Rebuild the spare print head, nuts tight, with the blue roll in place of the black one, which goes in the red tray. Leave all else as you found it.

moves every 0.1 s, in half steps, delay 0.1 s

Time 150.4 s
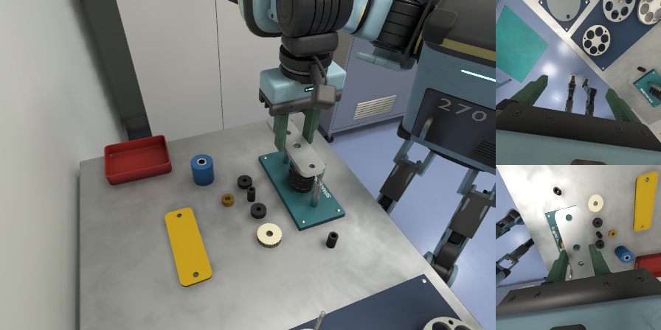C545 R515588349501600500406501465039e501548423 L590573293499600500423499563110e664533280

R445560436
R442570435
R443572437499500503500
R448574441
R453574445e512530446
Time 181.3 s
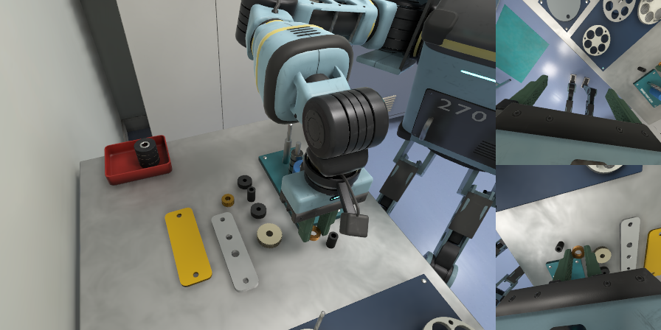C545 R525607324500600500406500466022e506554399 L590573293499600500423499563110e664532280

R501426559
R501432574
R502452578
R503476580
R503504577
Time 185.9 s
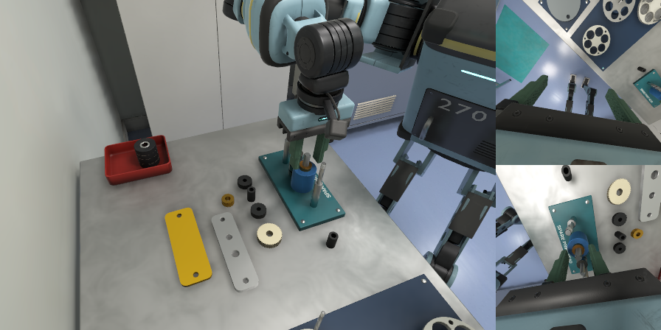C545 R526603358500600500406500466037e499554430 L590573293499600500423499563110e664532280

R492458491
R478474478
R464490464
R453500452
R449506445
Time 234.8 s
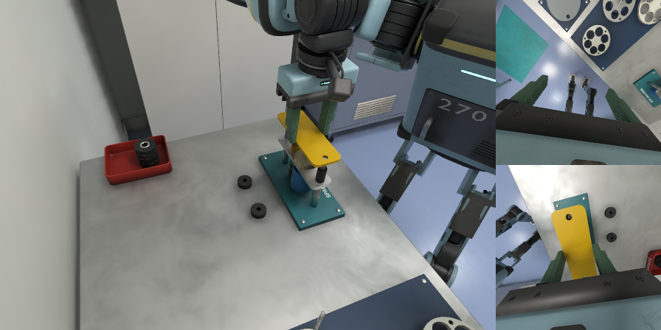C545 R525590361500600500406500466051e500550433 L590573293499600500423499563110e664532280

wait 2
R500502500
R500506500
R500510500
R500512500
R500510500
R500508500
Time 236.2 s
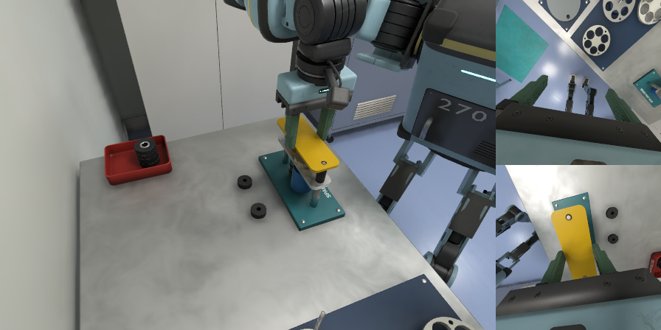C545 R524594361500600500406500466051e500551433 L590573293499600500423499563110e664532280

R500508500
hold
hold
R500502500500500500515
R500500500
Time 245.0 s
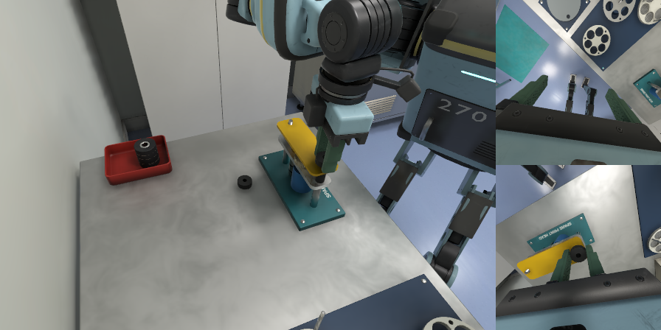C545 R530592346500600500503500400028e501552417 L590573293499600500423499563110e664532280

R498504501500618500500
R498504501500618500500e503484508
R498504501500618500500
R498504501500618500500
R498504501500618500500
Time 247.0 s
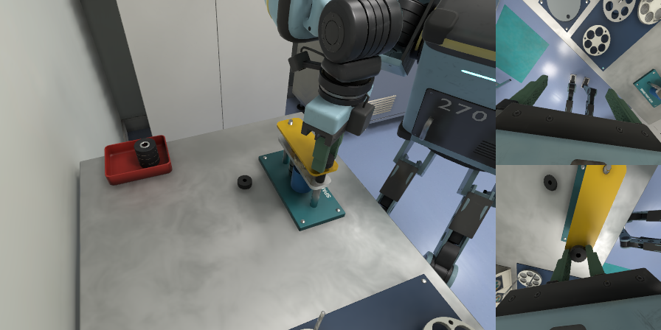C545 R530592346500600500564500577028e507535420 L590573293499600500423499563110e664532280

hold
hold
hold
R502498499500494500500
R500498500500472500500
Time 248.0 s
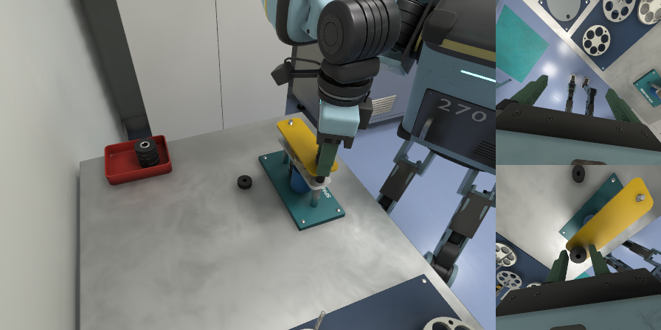C545 R530593346500600500510500600039e505538420 L590573293499600500423499563110e664532280

R500502500500382500500e493518497
R500500500500384500500
R500500500500384500500
R500500500500382500500
R500500500500382500500e496512498
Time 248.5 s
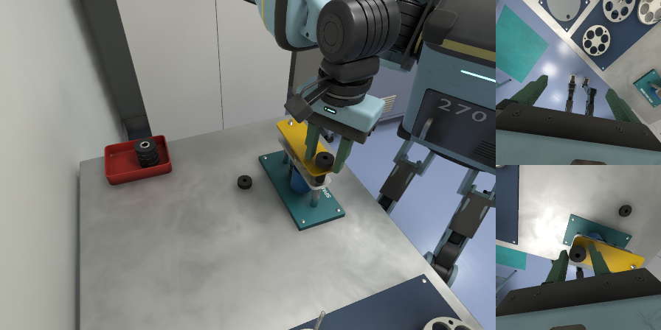C545 R530593346500600500410500543039e503545419 L590573293499600500423499563110e664532280

R502500499500384500500
R502500499500384500500
R500500500500382500500
R500500500500382500500e497510499
R500500500500384500500
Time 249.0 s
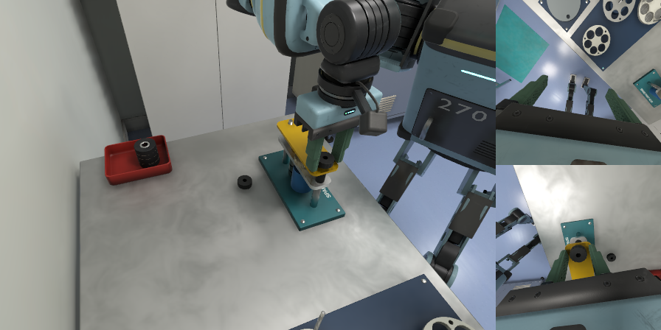C545 R530593346501600500421501439039e502549418 L590573293499600500423499563110e664532280

R500498500500382500500
R500500500500382500500
R500500500500384500500e498512494
R500500500500384500500
R500500500500382500500
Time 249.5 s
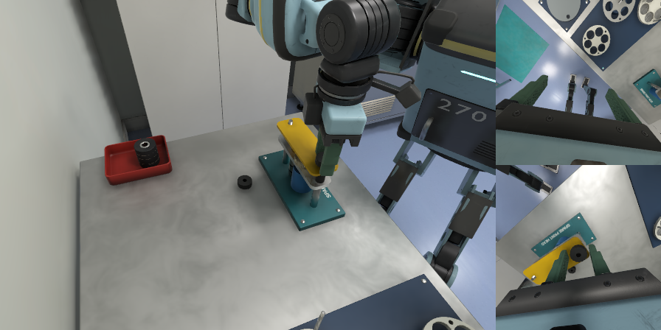C545 R530592346501600500519500402039e501553416 L590573293499600500423499563110e664532280

R500500500500382500500e499508496
R500500500498384501500
R500500500499388503500
R500500500501404502500
R500500500500428500461
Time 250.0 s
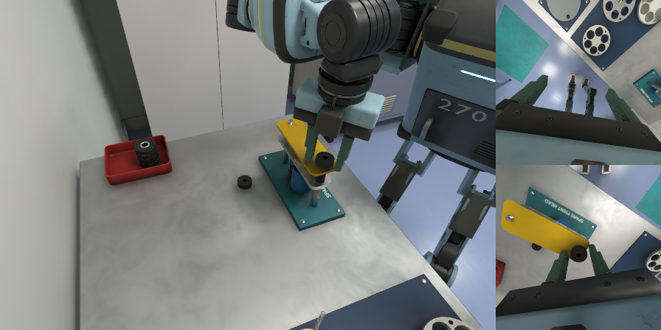C545 R530592347500600500595500470039e500556415 L590573293499600500423499563110e664532280

R500500500500462500500
hold
R500500500500498500500
R500500500500504500500
R500500500500528500500e501492502
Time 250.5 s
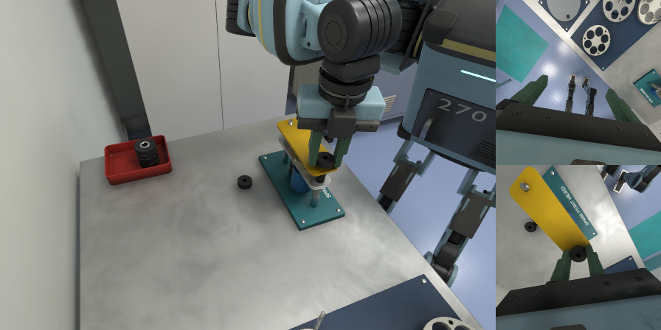C545 R530592346500600500600500494028e500557415 L590573293499600500423499563110e664532280

R500500500500556500500
R500500500500584500500
R500500500500604500500e502486503
R500500500500614500500
R500500500500618500500e502486503
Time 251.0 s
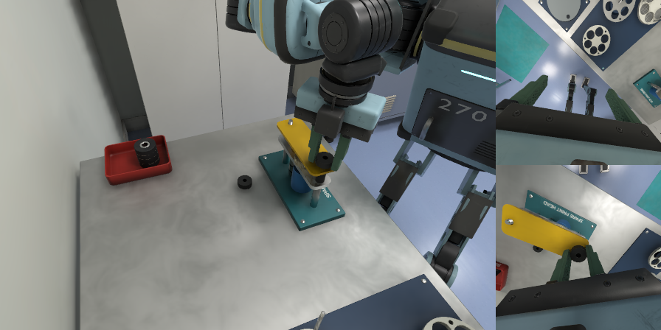C545 R530592346500600500572500431028e501554416 L590573293499600500423499563110e664532280

R498500501499618498500
R498500501499618498500e503482508
R498500501500618500500
R498500501500618500500
R498500501500616500500e502488506
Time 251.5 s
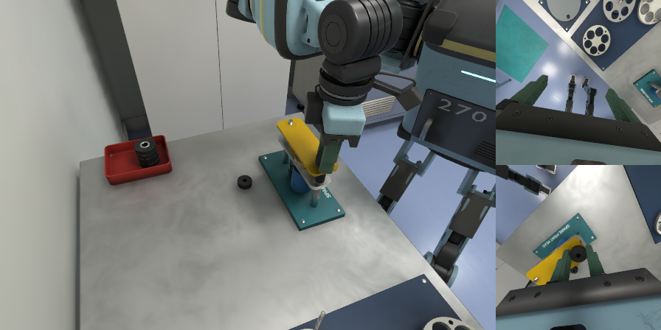C545 R530592346500600500470500405028e501550417 L590573293499600500423499563110e664532280

R498500501500618500500
R498502501500618500500e503484508
R498502501500616500500
R499502503500616500500
R499502503500618500500e504482507
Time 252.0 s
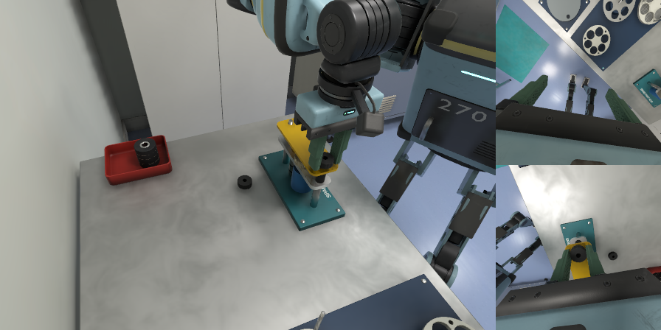C545 R530592346500600500404501473028e502547418 L590573293499600500423499563110e664532280

R499502503500618500500
R499502503500616500500
R499502503500616500500e506480506
R499502503500618500500
R499502503500618500500
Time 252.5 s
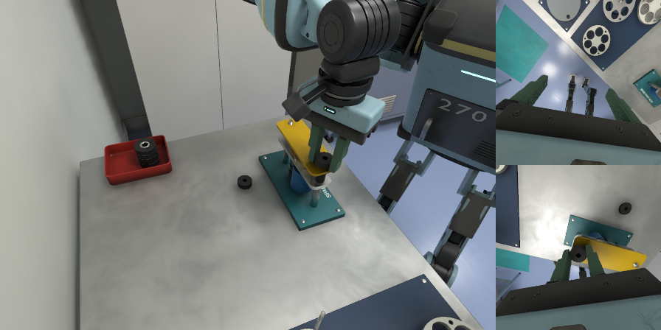C545 R530592346500600500441500581028e504541419 L590573293499600500423499563110e664532280

R499502503500616500500e508480504
R499502503500616500500
R499502503500614500500
R501502502500596500500e508480502
R501502502500570500500
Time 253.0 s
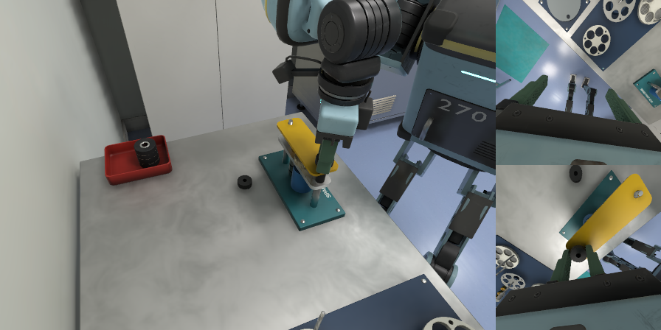C545 R530592346500600500535500594028e506537420 L590573293499600500423499563110e664532280

R501502502500540500500
hold
hold
hold
R500502500500500500510
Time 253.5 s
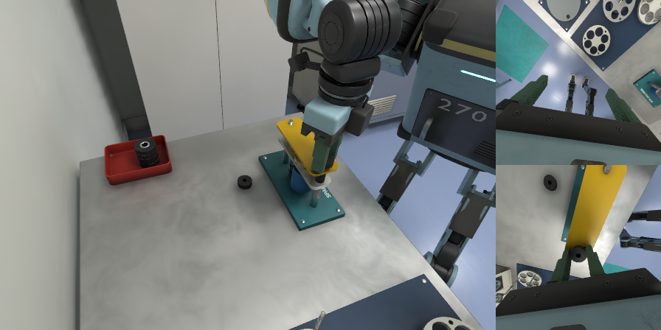C545 R530592346500600500564500577028e507535420 L590573293499600500423499563110e664532280

hold
hold
hold
R500498500500484500500
R500498500500458500500
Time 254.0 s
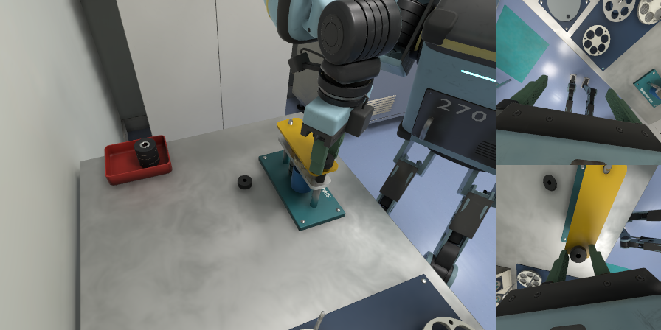C545 R530593346500600500561500579038e506535420 L590573293499600500423499563110e664532280

R500500500500430500500
R500502500500404500500
R500500500500388500500e493516500
R500500500500384500500
R500500500500382500500
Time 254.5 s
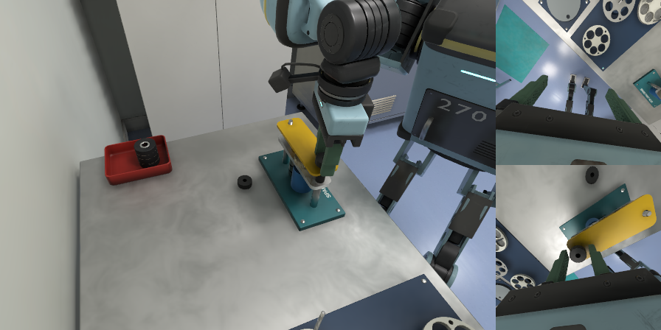C545 R530593346500600500487500599038e505539419 L590573293499600500423499563110e664532280

R500500500500384500500e493518497
R500500500500384500500
R500500500500384500500
R500500500500382500500e496514498
R500500500500382500500
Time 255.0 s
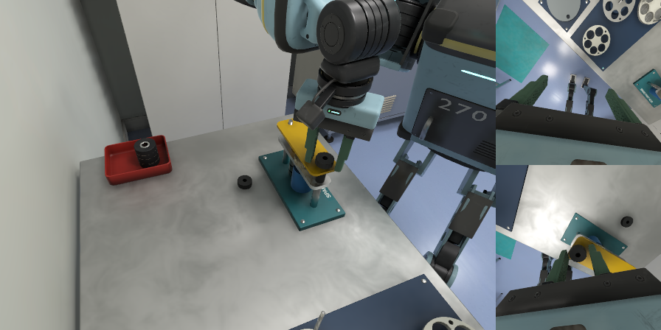C545 R530593346500600500406500533038e503544419 L590573293499600500423499563110e664532280

R500500500500384500500
R500500500500384500500
R500500500500382500500e498510497
R500500500500382500500
R500500500500384500500
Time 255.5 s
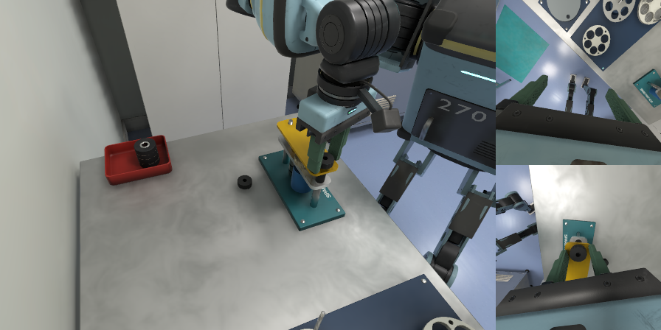C545 R530593346500600500428500431038e502548418 L590573293499600500423499563110e664532280

R500502500500384500500
R500500500500382500500e498512494
R500500500500382500500
R500500500500384500500
R500500500500382500500e499508496
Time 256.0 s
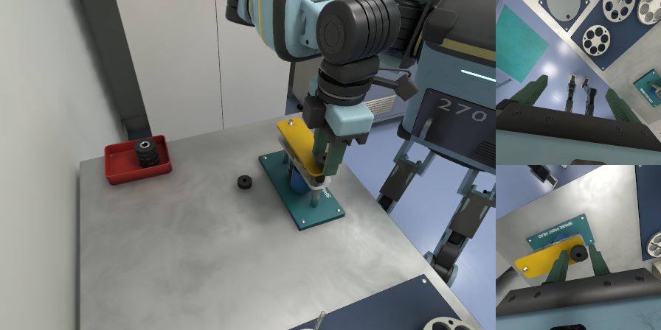C545 R530593347500600500540500408038e501554416 L590573293499600500423499563110e664532280

R502500499500384500500
R502500499498382501500
R500500500501394502500
R498500501501416502500
R499500498500446500461e500500500
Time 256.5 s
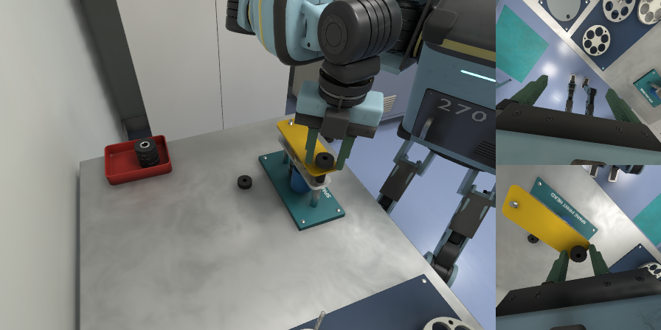C545 R530593346500600500599500484038e500557415 L590573293499600500423499563110e664532280

R500502500500476500500
hold
hold
R500500500500516500500
R500500500500542500500
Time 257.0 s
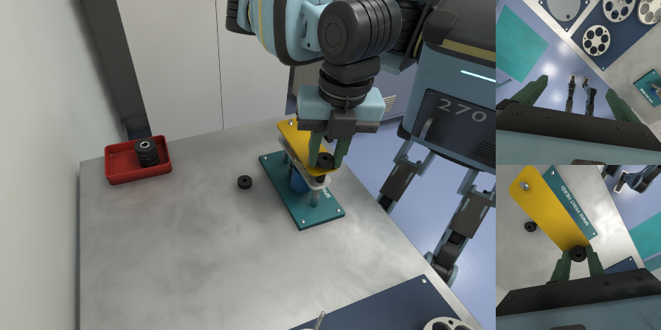C545 R530593346500600500599500490028e500556415 L590573293499600500423499563110e664532280

R500500500500570500500
R500500500500596500500
R500500500500612500500e502484506
R500500500500616500500
R500500500500618500500
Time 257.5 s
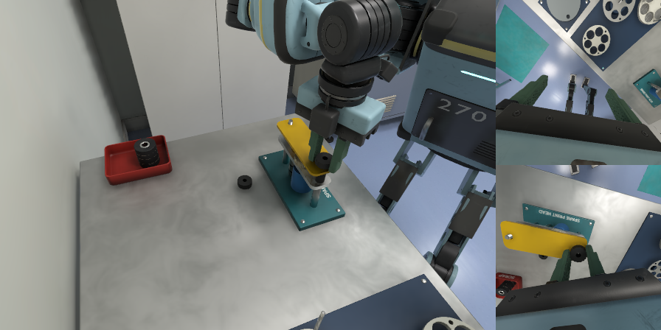C545 R530593346500600501555500416028e501554416 L590573293499600500423499563110e664532280

R500500500500618500500e501484509
R500500500499618498500
R500500500500616500500
R500500500500616500500e502488506
R500500500498618501500
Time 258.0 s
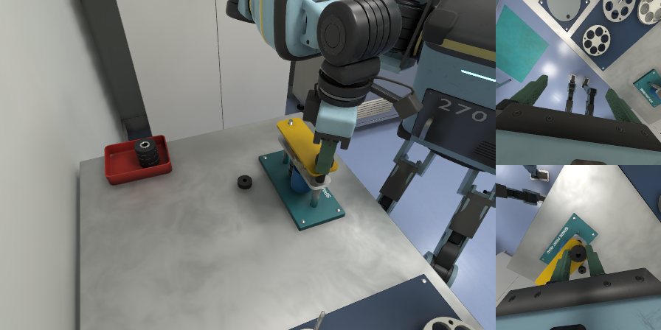C545 R530593346500600501460501408028e501551417 L590573293499600500423499563110e664532280

R500500500500618500500e503484505
R498500501500618500500
R498500501498618501500e504480509
R498500501498616501500
R498500501500616500500
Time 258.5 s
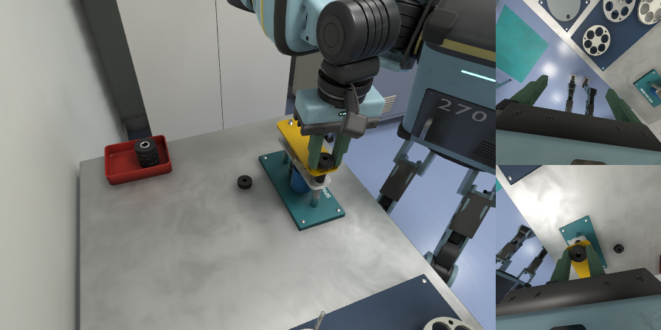C545 R530593346500600500400500495028e502546418 L590573293499600500423499563110e664532280

R498500501500618500500e507480503
R498500501500618500500
R498500501500618500500
R498500501500616500500e508478502
R498500501500616500500
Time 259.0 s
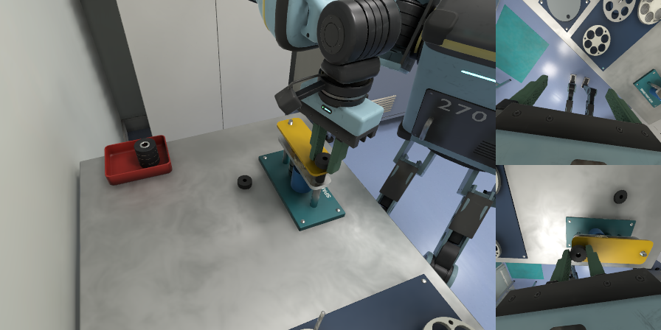C545 R530593346500600500460500592028e504541419 L590573293499600500423499563110e664532280

R498500501500618500500
R498500501500618500500
R498500501500606500500e508480504
R498500501500584500500
R498500501500556500500
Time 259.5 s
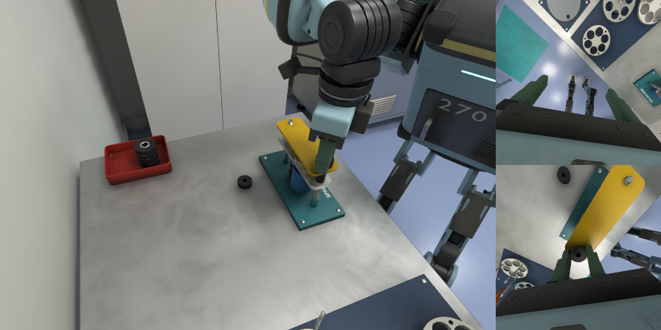C545 R530593346500600500555500583028e506536420 L590573293499600500423499563110e664532280

R498500501500524500500
R498500501500506500500
hold
hold
R498500501500498500510
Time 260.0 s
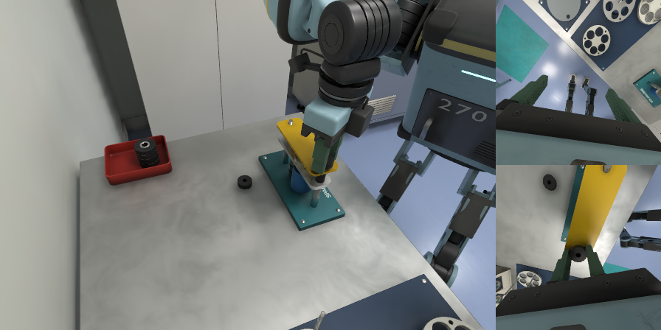C545 R530593346500600500564500576028e506535420 L590573293499600500423499563110e664532280

hold
hold
hold
R500500500500486500500
R500500500500460500500
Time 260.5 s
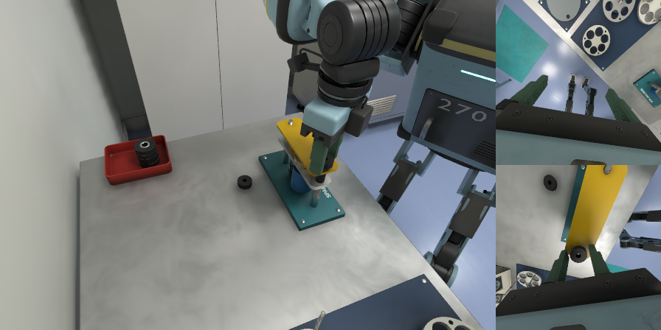C545 R530593346500600500561500579038e506536420 L590573293499600500423499563110e664532280

R500500500500430500500
R500500500500402500500e494514499
R500500500500388500500
R502500499500384500500
R500502500500384500500e493518497
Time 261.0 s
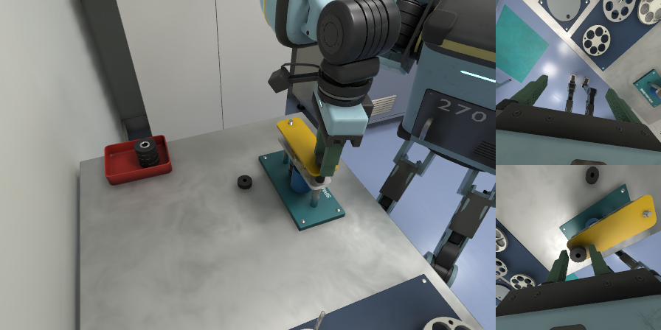C545 R530593346500600500487500599038e505539419 L590573293499600500423499563110e664532280

R500502500500382500500
R500500500500384500500
R500500500500384500500e493518500
R500500500500382500500
R500500500500382500500
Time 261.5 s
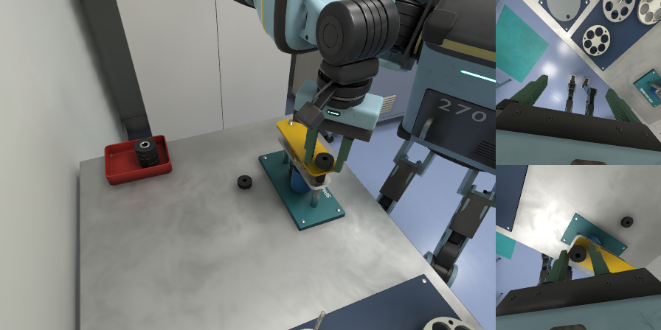C545 R530593346500600500403500523038e503545418 L590573293499600500423499563110e664532280

R500500500500382500500e496514498
R500500500500384500500
R502500499500384500500
R500500500500384500500e498510497
R500500500500382500500
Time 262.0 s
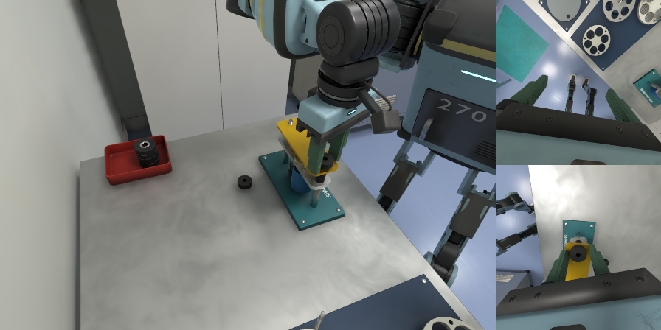C545 R530593346501600500428501431038e502549417 L590573293499600500423499563110e664532280

R500500500500382500500
R500500500500382500500
R500500500500384500500e499508496
R500500500500384500500
R500498500500382500500
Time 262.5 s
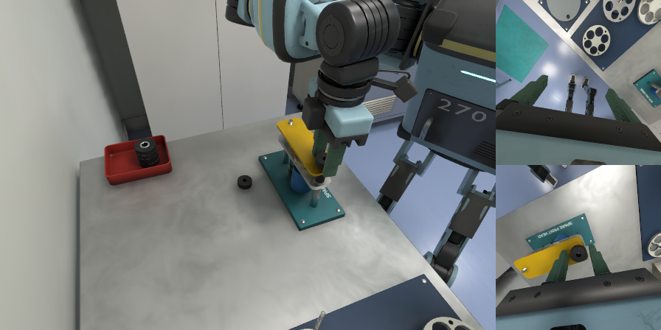C545 R530593346500600500540500408038e501553416 L590573293499600500423499563110e664532280

R500500500500382500500
R500502500500382500500e499508496
R500500500501394502500
R500500500498416501500
R500502500500446500461
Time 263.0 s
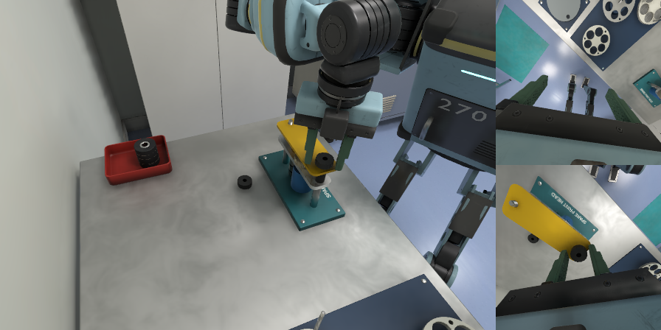C545 R530593346500600500599500484038e500556415 L590573293499600500423499563110e664532280

R500500500500476500500
hold
hold
R500500500500516500500
R500500500500542500500
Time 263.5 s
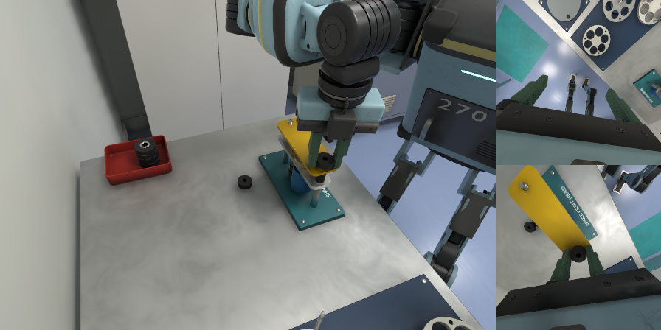C545 R530593346500600500599500490028e500557415 L590573293499600500423499563110e664532280

R500500500500570500500
R500500500500596500500e502484506
R500500500500612500500
R500500500500616500500
R498500501500616500500e502486503
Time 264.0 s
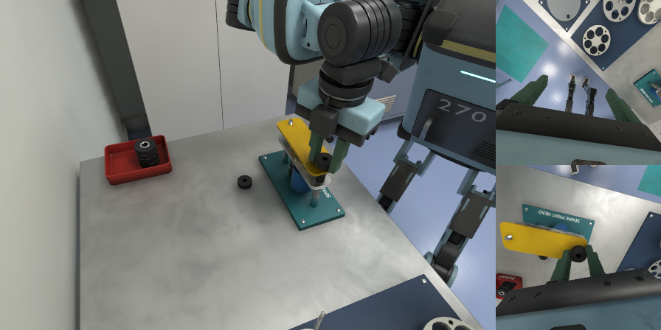C545 R530593346500600500555500416028e501554416 L590573293499600500423499563110e664532280

R498500501500618500500
R498500501500618500500
R498500501500616500500e503482508
R498500501500616500500
R498500501500618500500
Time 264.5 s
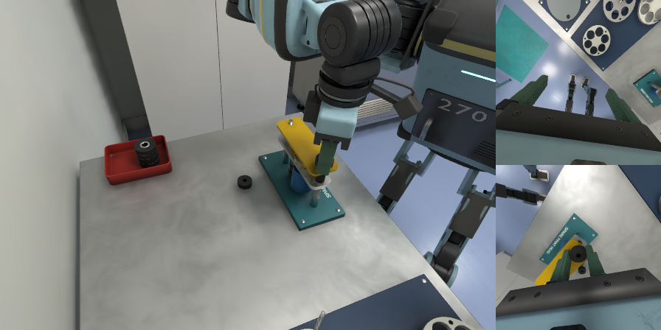C545 R530593346500600501450501413028e502550417 L590573293499600500423499563110e664532280

R498500501500618500500e502488506
R498500501498618501500
R498500501498618501500e504482507
R499500503500616500500
R499500503500616500500
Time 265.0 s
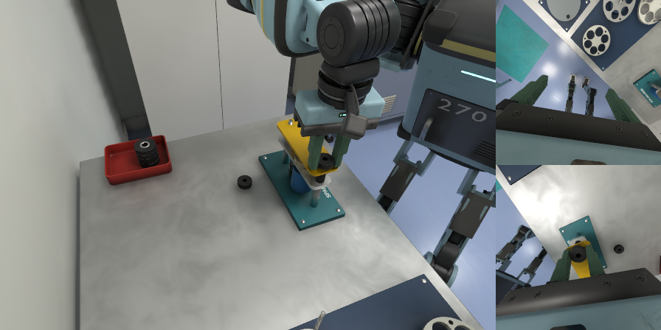C545 R530593346500600500400500495028e502547418 L590573293499600500423499563110e664532280

R499500503500618500500e506478506
R499500503500618500500
R499500503500616500500
R499500503500616500500e506482506
R499500503500618500500
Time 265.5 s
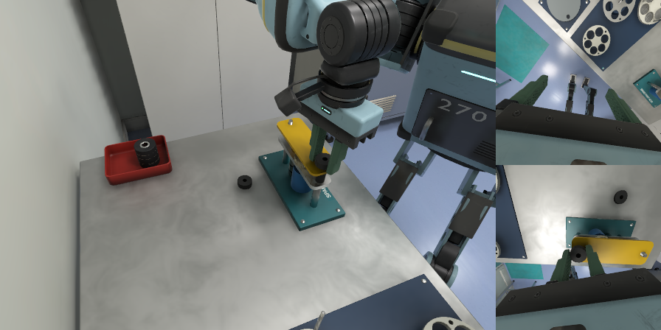C545 R530593346500600500450500587028e504542419 L590573293499600500423499563110e664532280

R499500503500618500500
R499500503500616500500e508478504
R499500503500606500500
R499500503500584500500
R499500503500556500500
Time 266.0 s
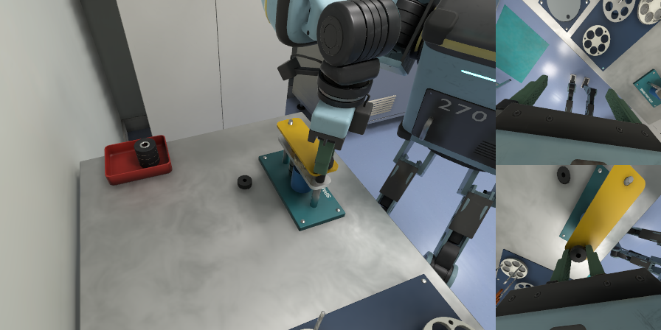C545 R530593346500600500550500587028e506537419 L590573293499600500423499563110e664532280

R498500501500526500500
hold
hold
R498500501498498501510
hold
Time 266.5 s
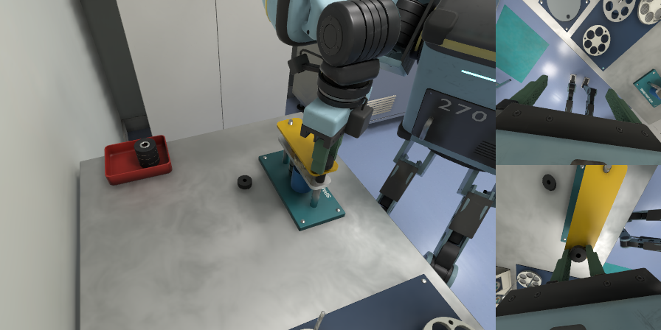C545 R530593346500600500564500576035e506536420 L590573293499600500423499563110e664532280

hold
hold
R502500499500496500500
R502500499500472500500
R500500500500444500500
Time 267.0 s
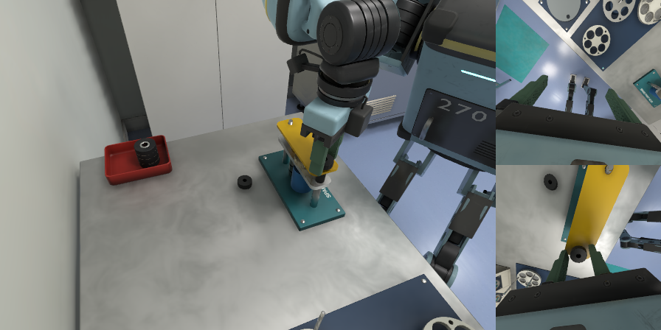C545 R530593346500600500557501582038e506537420 L590573293499600500423499563110e664532280

R500500500500416500500e496510498
R500500500501394502500
R500500500501386502500
R500502500500384500500
R500500500500384500500e494516499
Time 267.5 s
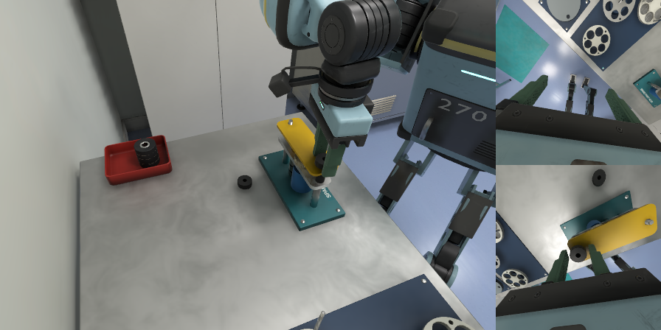C545 R530593346500600500466500594038e504542419 L590573293499600500423499563110e664532280

R500500500500382500500
R500498500500382500500
R500500500500384500500e496512498
R500502500501384502500
R500500500500384500500
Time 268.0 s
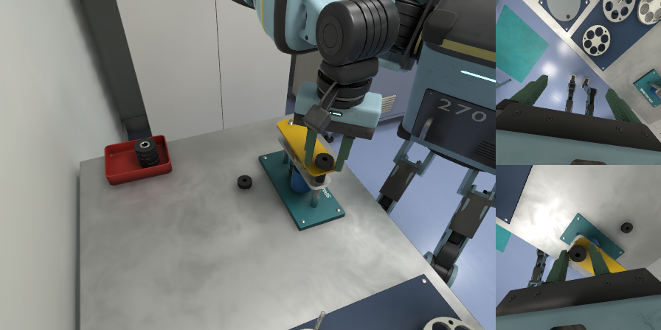C545 R530593346500600500403500523038e503545419 L590573293499600500423499563110e664532280

R500500500500382500500
R500500500500382500500e496514498
R500500500500384500500
R500500500500384500500
R500500500500384500500e498512497
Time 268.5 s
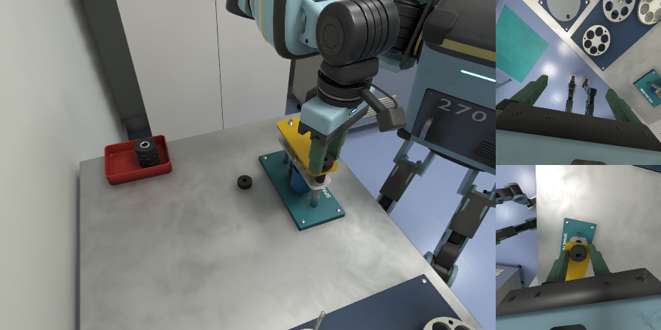C545 R530593346500600500436500423038e502549418 L590573293499600500423499563110e664532280

R500500500500384500500
R500500500501382502500
R500500500501382502500e498512494
R500500500500384500500
R500500500500384500500
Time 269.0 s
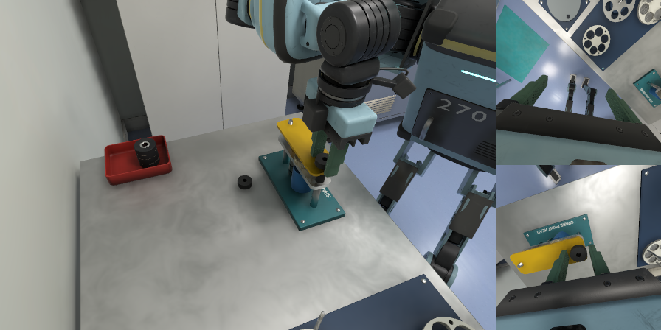C545 R530593346500600500540500408038e501553416 L590573293499600500423499563110e664532280

R500502500500382500500e499508498
R500500500500386500500
R500500500500404500500
R500500500501430502461
R500500500501462502500
